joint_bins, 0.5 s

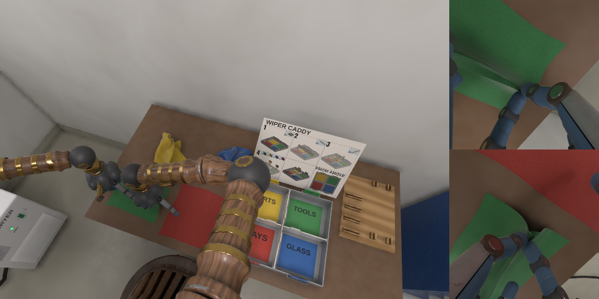R joints 7 67 -118 97 62 -67 -64, 453 123 64, 0 0 -100, -97 24 0, 0, tips 0 -8 180, 115 0 177, 0 10 179, -116 0 177. L joints 79 62 -126 115 48 -75 38, 458 326 63, -1 0 -100, -97 24 1, 0, tips 0 8 179, 124 0 174, 0 -9 179, -116 0 177. Torso joints 590. Base. Camera 257 -259 1090, 45 15 -88, 31 -95 0

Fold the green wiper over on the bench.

129 130 130 133 129 125 130 0 128 128 128 128 128 128 128 128 128 128 128 128 130 131 130 134 130 125 129 0 128 128 128 128 128 128 128 128 128 128 128 128 128 128 128 128
